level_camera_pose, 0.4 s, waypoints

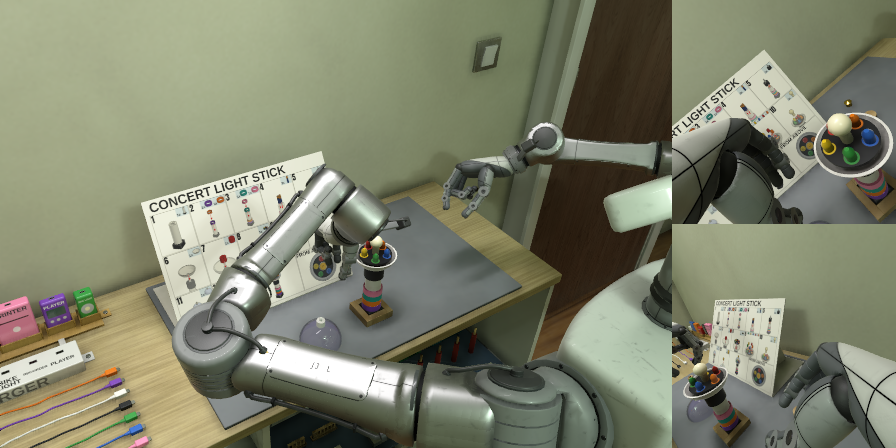R 285 772 1125, -43 71 -57, -80 0 60, 16, tips 15 28 134, 16 73 136, 7 47 80, -11 43 71. L 26 798 951, -1 100 3, 42 3 -91, 31, tips 15 -27 134, 26 -74 135, 7 -75 135, -11 -43 71. Base. Camera 986, 2 59 81, 100 -3 0
R571693531457571443420500560016t500500500i500500500m500500500r500500500 L506700488499600503542503409031t500500500i500500500m500500500r500500500 B500500500

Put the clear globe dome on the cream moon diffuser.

Rm500499499 L494720473498600505539505408031
